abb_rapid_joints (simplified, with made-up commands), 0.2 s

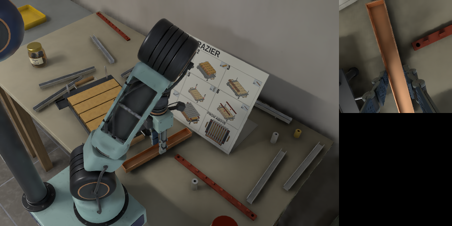R joints 34 29 56 138 -46 34 70, 338 85 50, 0 0 -100, -19 -98 0, 34. Torso joints 416. Base. Camera -160 -428 963, 51 47 -72, 68 -73 1
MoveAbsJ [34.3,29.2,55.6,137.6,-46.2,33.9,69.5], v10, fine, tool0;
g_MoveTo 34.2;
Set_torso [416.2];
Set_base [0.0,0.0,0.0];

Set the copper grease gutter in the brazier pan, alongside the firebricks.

MoveAbsJ [42.8,24.0,66.2,136.7,-36.2,39.1,62.1], v300, fine, tool0;
g_MoveTo 22.7;
Set_base [0.0,0.1,0.0];
